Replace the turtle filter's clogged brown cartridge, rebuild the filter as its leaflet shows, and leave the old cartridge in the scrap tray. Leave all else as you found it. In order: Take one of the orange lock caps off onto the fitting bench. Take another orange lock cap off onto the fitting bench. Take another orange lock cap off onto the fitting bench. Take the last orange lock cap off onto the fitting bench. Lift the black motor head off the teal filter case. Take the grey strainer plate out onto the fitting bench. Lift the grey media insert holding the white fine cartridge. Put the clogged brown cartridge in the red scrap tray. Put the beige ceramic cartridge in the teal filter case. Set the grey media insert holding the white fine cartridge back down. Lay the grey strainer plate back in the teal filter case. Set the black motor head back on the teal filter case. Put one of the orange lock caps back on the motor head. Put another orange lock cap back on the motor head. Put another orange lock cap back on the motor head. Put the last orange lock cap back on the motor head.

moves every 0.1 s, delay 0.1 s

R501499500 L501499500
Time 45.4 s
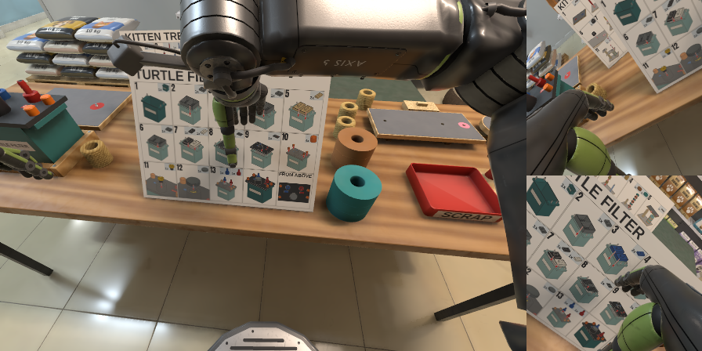C548 R490566333500600500501500600096t515488623i521606624m504606625r487607622l472604602e567524309 L406573302500600501499501400096t515512623i521394624m504394625r487393622l472396602e378532208 E500548

R501498500 L501498500
R501494500e499495500 L501494500e500495500
R501489500e499489500 L501489500e500489500
R501484500e499484500 L501484500e500484500
R501481500e499481500 L501480500e500481500
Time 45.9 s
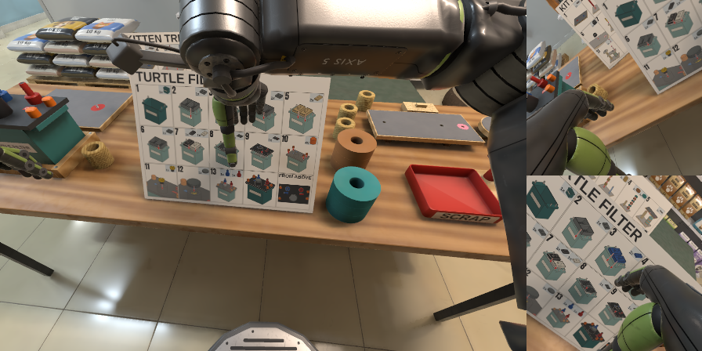C548 R490566333500600500501500600096t515488623i521606624m504606625r487607622l472604602e567523309 L406573302500600501499501400096t515512623i521394624m504394625r487393622l472396602e378531208 E500548

R501476500e499478500 L501475500e500479500
R501472500e499476499 L501472500e500478501
R501475500e499477499 L501475500e500478500
R501477500e499478500 L501477500e500479500
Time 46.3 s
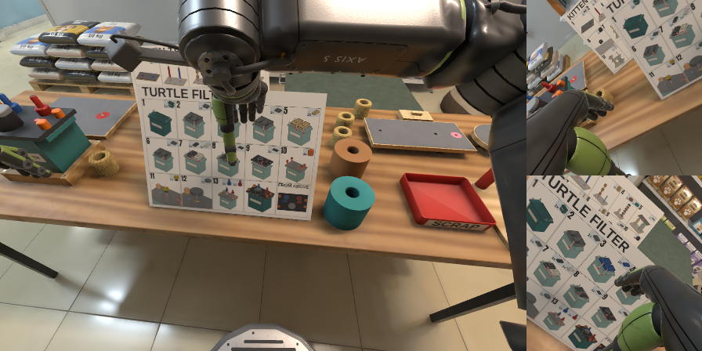C548 R490564333500600500502500600096t515488623i521606624m504606625r487607622l472604602e567523308 L406572302500600501499501400096t515512623i521394624m504394625r487393622l472396602e378532208 E500548

R501478500e499479500 L501477500e500479500
R501479500e499480500 L501479500e500479500
R501480500e499480500 L501479500e500479500
R501480500e499479500 L501479500e500479500
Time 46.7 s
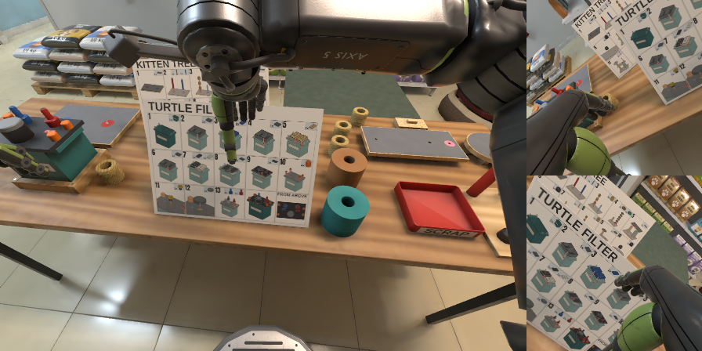C548 R490564333500600500501500600096t515488623i521606624m504606625r487607622l472604602e567522308 L406571302500600501499501400096t515512623i521394624m504394625r487393622l472396602e378531208 E500548

R501479499e499479500 L501478500e500479500
R501477499e499479500 L502477500e500479500
R501478500e499479500 L502478500e500479500
R502479500e499479500 L501478499e500479499
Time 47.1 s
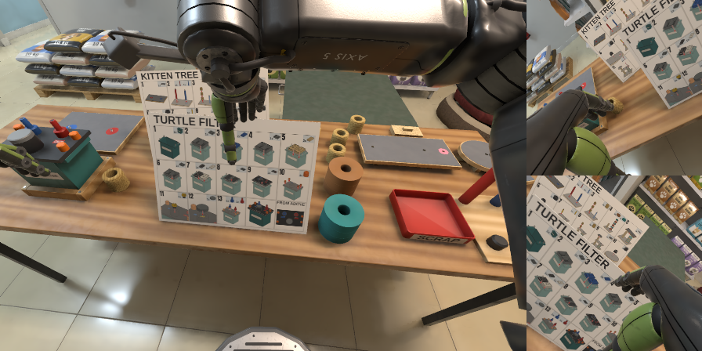C548 R490564333500600500501500600096t515488623i521606624m504606625r487607622l472604602e567522308 L406571302500600501499501400096t515512623i521394624m504394625r487393622l472396602e378531208 E500548

R502478500e500478500 L501478499e500479499
R501478499e499478500 L501478500e500478499
R501478499e499479500 L501479500e500478500
R501478499e499479500 L501478499e500479500
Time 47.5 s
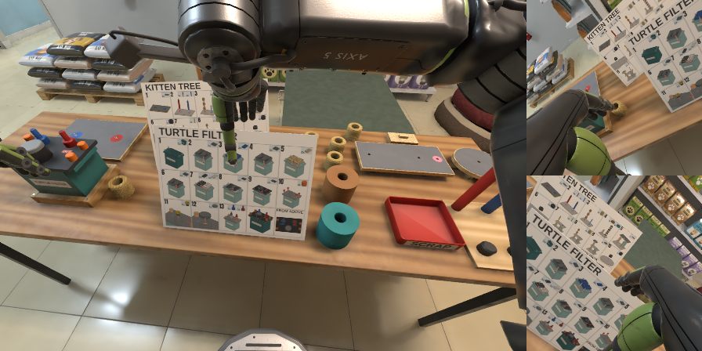C548 R490564333500600500502500600096t515488623i521606624m504606625r487607622l472604602e567522308 L406571302500600501499501400096t515512623i521394624m504394625r487393622l472396602e378531208 E500548

R501478500e499479500 L501477499e500479499
R501478500e499479500 L502477499e500479500
R501479499e499479500 L501478500e500479500
R501479499e499479500 L501479500e500479500
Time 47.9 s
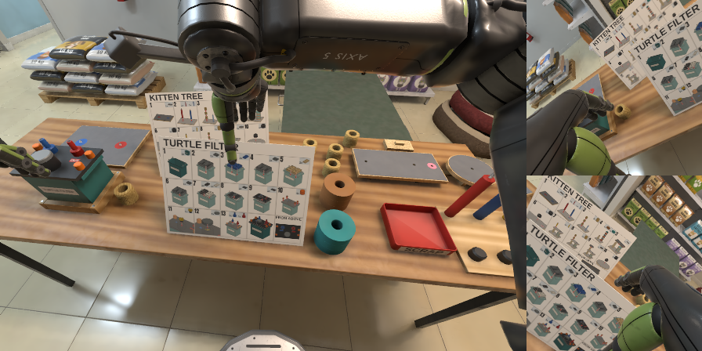C548 R490564333500600500502500600096t515488623i521606624m504606625r487607622l472604602e567522308 L406571302500600501499501400096t515512623i521394624m504394625r487393622l472396602e378531208 E500548

R501481499e499481501 L501481499e500479499
R501485499e499483502 L501485499e501480498
R501491499e499489501 L501490499e501487499
R502496499
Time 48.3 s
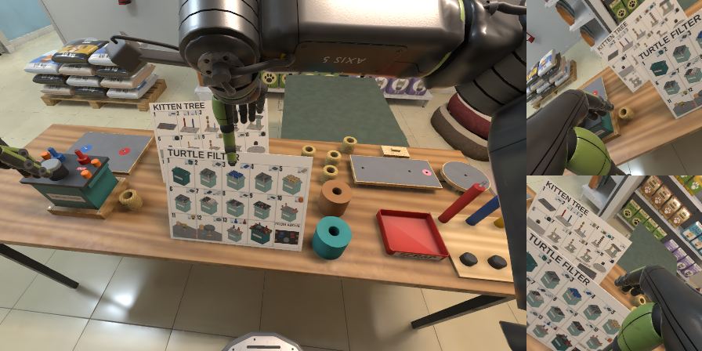C548 R490566333500600500501500600096t515488623i521606624m504606625r487607622l472604602e567524308 L406573302500600501499501400096t515512623i521394624m504394625r487393622l472396602e378532207 E500548

hold
hold
hold
hold
